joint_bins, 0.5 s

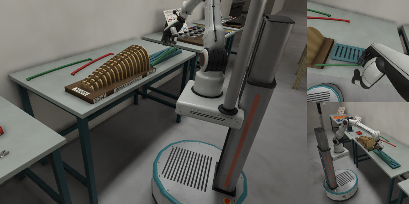R joints 62 27 87 7 72 -59, 426 -453 937, -13 42 -90, 85 -42 -32, 11, tips 25 44 155, 25 90 157, 9 62 105, -14 57 94, -30 55 84. Torso joints 453. Base. Camera 2 1064 1381, 28 -81 -51, -93 -35 6

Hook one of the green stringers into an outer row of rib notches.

127 119 147 169 85 60 20 128 128 128 128 128 128 128 128 128 128 128 128 128 128 128 128 128 128 128
